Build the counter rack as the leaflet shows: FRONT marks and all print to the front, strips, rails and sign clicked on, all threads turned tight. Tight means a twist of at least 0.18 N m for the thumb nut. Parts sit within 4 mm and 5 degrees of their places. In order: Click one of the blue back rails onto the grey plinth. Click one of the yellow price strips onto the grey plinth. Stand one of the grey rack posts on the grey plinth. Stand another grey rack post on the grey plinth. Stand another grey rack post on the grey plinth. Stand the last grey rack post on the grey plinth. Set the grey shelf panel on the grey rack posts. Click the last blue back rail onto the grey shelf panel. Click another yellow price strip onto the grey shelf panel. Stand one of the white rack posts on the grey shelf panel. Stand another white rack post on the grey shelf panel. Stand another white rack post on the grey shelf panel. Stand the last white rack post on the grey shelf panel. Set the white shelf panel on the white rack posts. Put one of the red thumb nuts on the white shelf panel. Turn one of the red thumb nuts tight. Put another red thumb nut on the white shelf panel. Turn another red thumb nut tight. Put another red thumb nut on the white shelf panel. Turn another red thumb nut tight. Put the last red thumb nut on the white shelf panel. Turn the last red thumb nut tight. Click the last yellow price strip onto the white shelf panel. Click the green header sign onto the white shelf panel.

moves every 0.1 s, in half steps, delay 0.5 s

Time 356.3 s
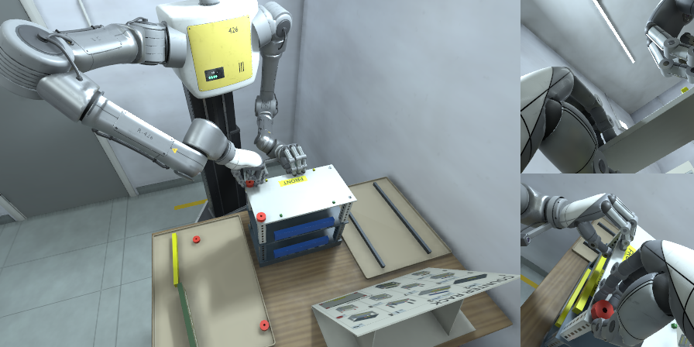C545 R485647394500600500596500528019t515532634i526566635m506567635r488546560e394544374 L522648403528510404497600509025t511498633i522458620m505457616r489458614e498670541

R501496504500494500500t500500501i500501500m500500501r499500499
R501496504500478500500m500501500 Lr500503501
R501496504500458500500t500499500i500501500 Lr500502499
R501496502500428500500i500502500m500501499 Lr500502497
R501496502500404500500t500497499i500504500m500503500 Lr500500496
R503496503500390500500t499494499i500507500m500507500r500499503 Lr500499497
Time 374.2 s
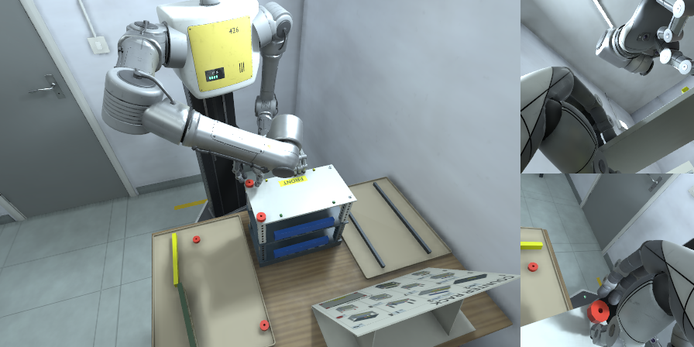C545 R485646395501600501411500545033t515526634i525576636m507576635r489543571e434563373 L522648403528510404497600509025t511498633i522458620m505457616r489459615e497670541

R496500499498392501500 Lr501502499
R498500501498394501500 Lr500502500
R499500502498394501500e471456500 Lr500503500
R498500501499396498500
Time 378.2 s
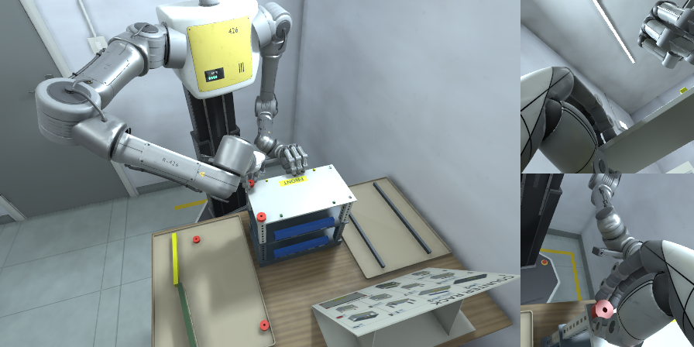C545 R485647394499600500544501590017t516534633i526566635m507568635r489547560e399567370 L521648403528510404498600509025t511498633i522458620m505457616r489457612e498671541

Rt500518494m500491496
Rt500518494 Lr500501500
R499498502t500519494m500490496
Rt500520494 Lr500502501
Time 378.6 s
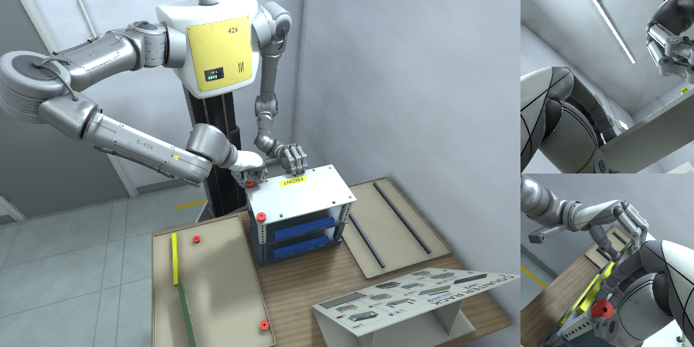C545 R484647394499600501594501535017t516534633i526566635m507568635r489547560e390553373 L521648403528510404498600509025t511498633i522458620m505457616r489458614e498670541

Rt500510497i499495499m500495498
R501496504500498500500t500500499i500499500m500499500
R501496504500486500500t500499500i500501500m500501500 Lr500501498
R501494502498468501500 Lr500501497
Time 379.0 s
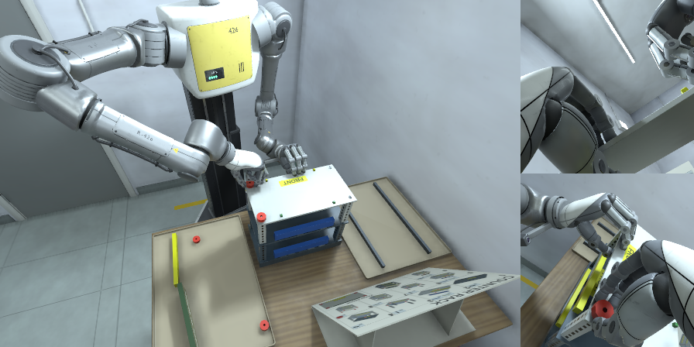C545 R484647394500600501596500527018t516533633i526566635m507568635r489547560e391550373 L522648403528510404497600509025t511498633i522458620m505457616r489458614e498670541

R501496502498444501500t500500499i500501500m500501500 Lr500500496
R501496504500420500500t500499500i500501500
R503496503502404499500t499496500i500505500m500505500
R505496503500396500500t499495501i499507500r500498505 Lr500501500
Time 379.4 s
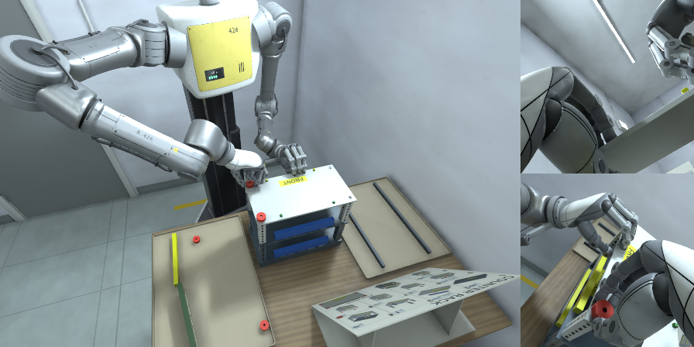C545 R484647394500600501596500528019t516533633i526567635m507569635r489547560e390550373 L522648403528510404497600509025t511498633i522458620m505457616r489459616e498670541

R504496505500396500500t499497501r500497507 Lr500501502
R504498505501396502500i500502500r500497507 Lr500502503
R502498506499396502500r500499506e601502497
R502500506499396502500 Lr500502502
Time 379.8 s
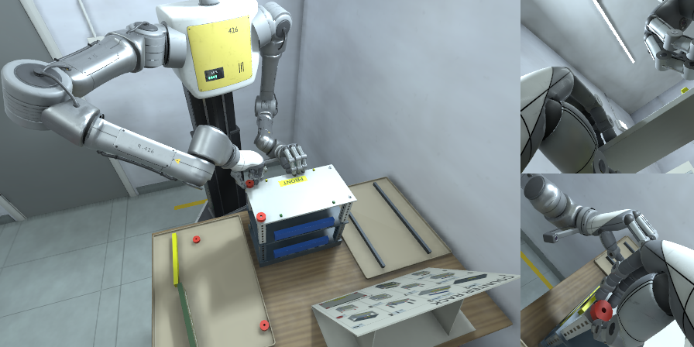C545 R484646394499600500579501562023t515531633i526569635m507570635r489547560e389562372 L521648403528510404498600509025t511498633i522458620m505457616r489458613e498670541

R501500504496398501500 Lr500501500
R501502504497398503500r500500501 Lr500500498
R501502504497396503500 Lr500499497
R501500504497396503500e583476519 Lr500498497
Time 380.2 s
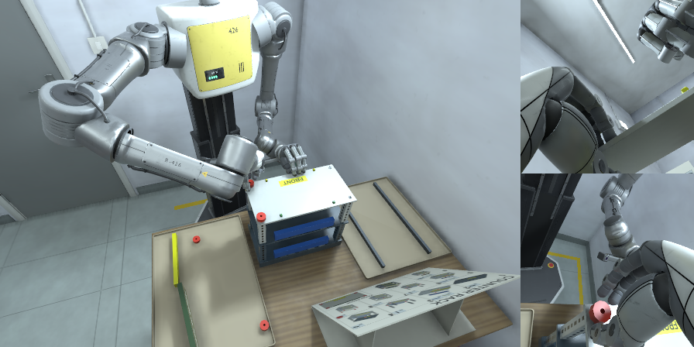C545 R485646394501600501516499599033t515526634i526576635m507575635r489544567e405569370 L522648403528510405497600509025t511498633i522458620m505457616r489459615e497670541

R499498504496396501500 Lr500499497
R499498502496396501500 Lr500500498
R499498502496420501500 Lr500501501
R501498502498458501500
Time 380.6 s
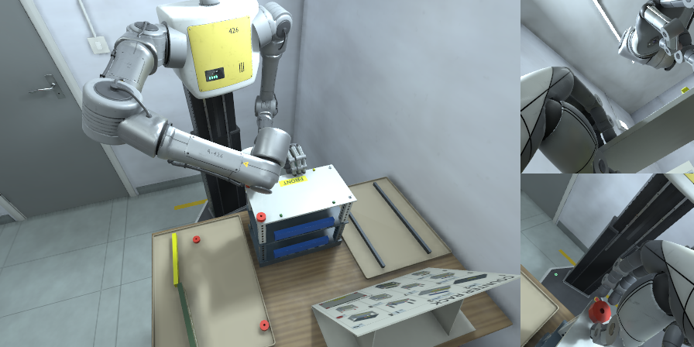C545 R485646395501600501444500583033t515527634i526575635m507575635r489544571e424568371 L522648403528510405497600509025t511498633i522458620m505457616r489459616e497670541

R498500501498488501500
hold
Lr500501501
hold
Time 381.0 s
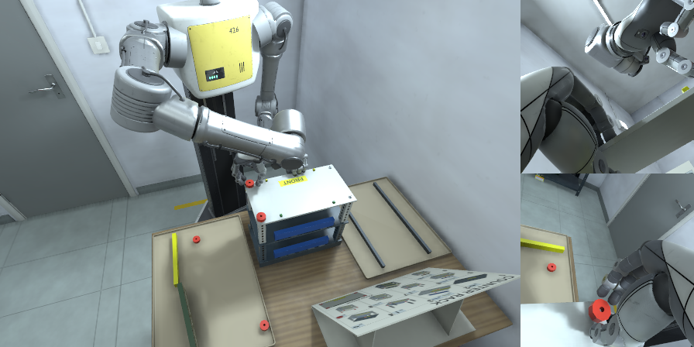C545 R485647395501600501403500523033t515527634i526575635m507575635r489544571e437563374 L522648403528510404497600509025t511498633i522458620m505457616r489457613e498670541

Rt500502500i499498500m500498500
R501498502t501506500i499495500m500495500 Lr500501500
Ri500495500m500495500 Lr500501499
Rt501505500i500495500m500495500 Lr500501498
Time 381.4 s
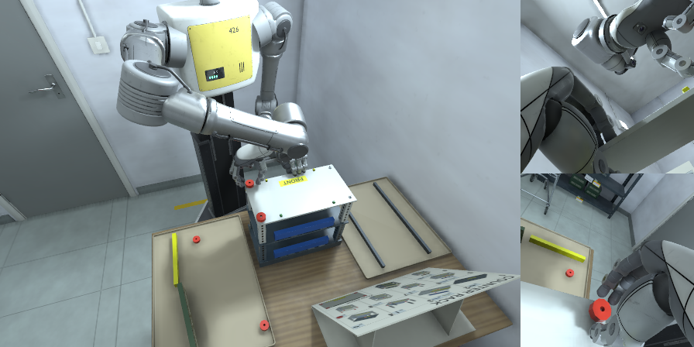C545 R485647395500600500400500504033t515527634i526575635m507575635r489544571e439561375 L522648403528510404497600509025t511498633i522458620m505457616r489458614e498670541

Rt501504500i500495500m500495500 Lr500501497
Rt501504500i500499500m500495500
Rt500505499i500496499m500497499
Rt502518494i499490497m499492496r500500498
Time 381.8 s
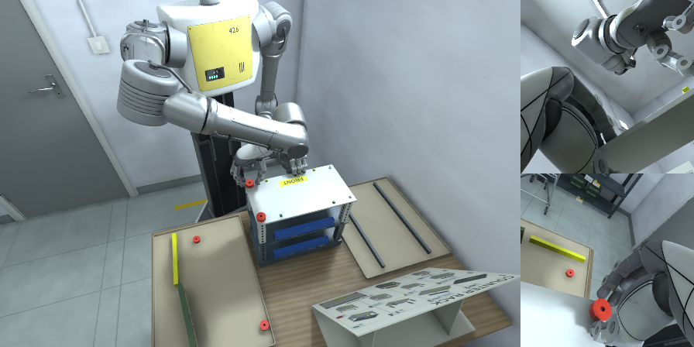C545 R485647395500600500400500505026t515530634i525572635m507572635r489544571e440561375 L522648403528510404497600509025t511498633i522458620m505457616r489459616e498670541

Rt503525491i498487496m499489495r500500497 Lr501501500
Rt502523491r500500497 Lr501501501
Rt502523491i498486495m500489495r500500497 Lr500501502
Rt502523491r500500497 Lr500502501
Rt502523492r500500497
Rt502523492r500501497 Lr500502498
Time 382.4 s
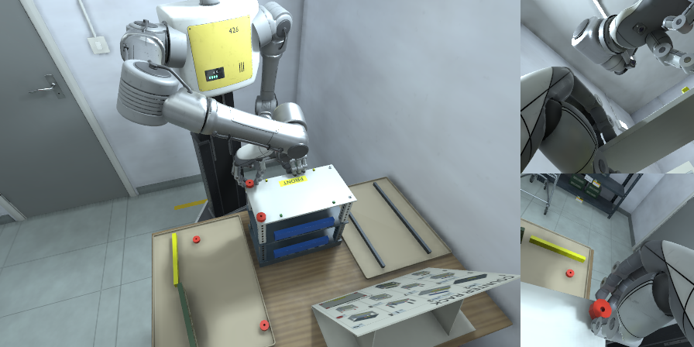C545 R485647395500600500400500505018t516534635i526569636m507567635r489544571e440561375 L522648403528510404497600509025t511498633i522458620m505457616r489458614e498670541

Rt502524492i497487496r500501497 Lr500502497
Rt502524492r500501497 Lr499501496
R501498502500498500500t502524492 Lr499501496
R503498503500490500500t502524492r500501498 Lr499501496
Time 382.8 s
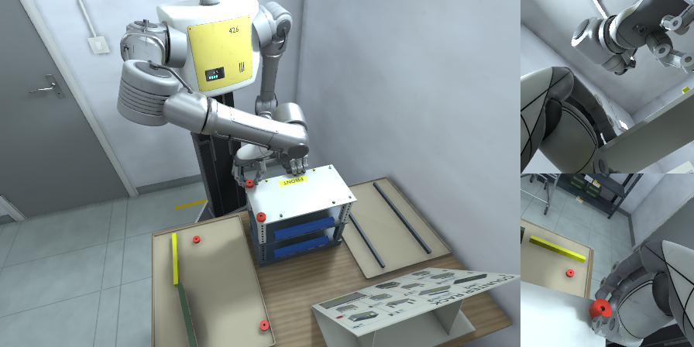C545 R485647395500600500400500505017t516535634i527569635m507566635r489544566e440561375 L522648403528510404497600509025t511498633i522458620m505457616r489458616e498670541

R506498505500480500500t502524492i498486496 Lr500501498
R506498505500476500500t502525490i498485495m499488495r500501499 Lr500501500
R505498503500476500500t503528489i497483494m499486494r500501499 Lr501501502
R505498503500474500500t503530487i496481493m499485493 Lr501502503
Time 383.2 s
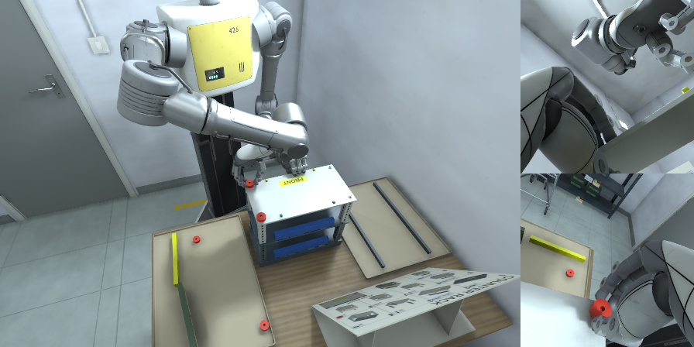C545 R485647395500600500400500505017t516535634i526569635m507566635r489545563e440561375 L522648403528510404497600509025t511498633i522458620m505457616r489459615e498670541

R506498505499472498500t503531486i496480493m499484493 Lr501502503
R506498505499464498500t503531486
R505500503500460500500t503531487 Lr500502499
R505502503500470500500t503531487 Lr500502496
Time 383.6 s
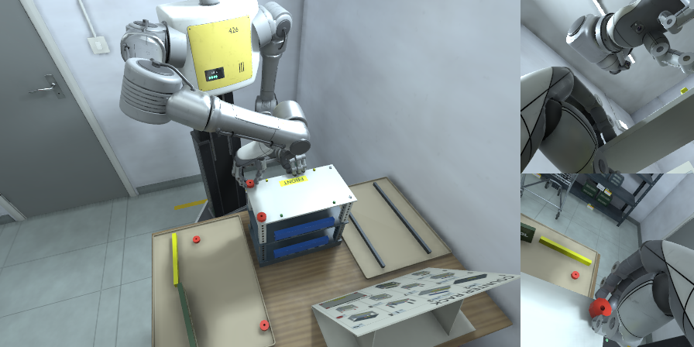C545 R486647395500600500400500493017t516536634i527570636m507567635r489546561e441560376 L522648403528510404498600509025t511498633i522458620m505457616r488459613e498670541

R505506503499488498500t503531487 Lr500500497
R505508503499506498500t503531487 Lr500499497
R505506503499518498500t503531487e504508501 Lr500499497
R504506501500538500500t503531487 Lr500499497
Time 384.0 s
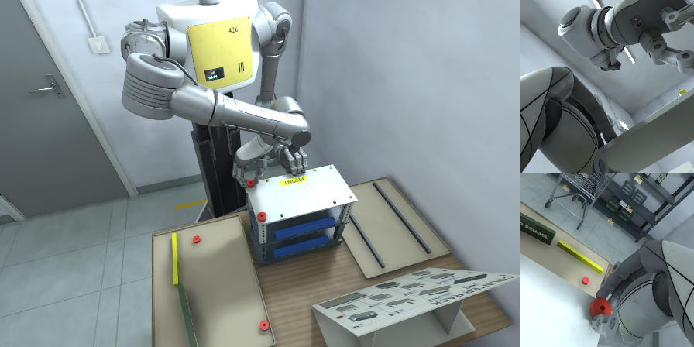C545 R486647395500600500404500473016t516536634i525570636m507567635r489547560e443558377 L522648403528510404498600509025t511498633i522458620m505457616r489459618e498670541

R504506501500556500500t503531487 Lr500501498
R504506501501568498500t503531487 Lr500501501
R504506501501570498500t503531487 Lr500502503
R502506501499570498500t503530487 Lr500503502
